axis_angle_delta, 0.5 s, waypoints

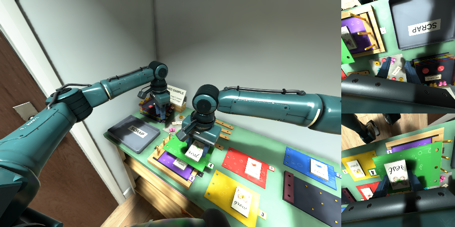R 414 17 927, 1 0 -100, 32 95 0, 49. L 564 208 930, -2 -1 -100, 69 73 -2, 38. Base. Camera 113 25 1308, 76 22 -61, 28 -96 0

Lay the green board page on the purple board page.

right position: -0.6 0.8 0.1; rotation: 0.95 0.30 0.12 0.2; gripper: 3.7
left position: 3.1 2.0 0.3; rotation: 0.01 -0.08 -1.00 8.3
base: 0.0 0.0 0.0
